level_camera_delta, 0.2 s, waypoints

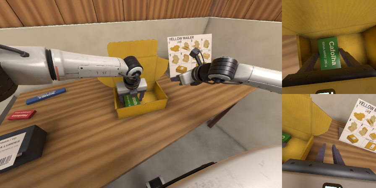R 200 302 462, -19 62 76, 91 -18 38, 28. L -53 400 375, -9 95 30, 96 0 27, 94. Base. Head -19 43. Camera 430, 0 68 73, 100 0 0

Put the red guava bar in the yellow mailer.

R500500500 L500457499500500500500 B500500500
